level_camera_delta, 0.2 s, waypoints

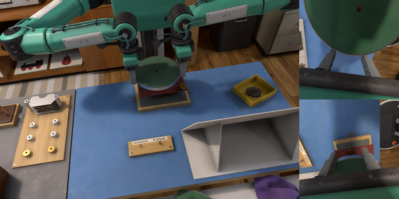R -110 630 671, -2 100 1, -14 -1 99, 61. L 74 631 697, 2 100 -1, -14 1 99, 61. Base. Camera 784, -5 76 65, 100 7 0

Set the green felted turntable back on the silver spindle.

R506500501500500497499 L493500499500500502499 B500500500
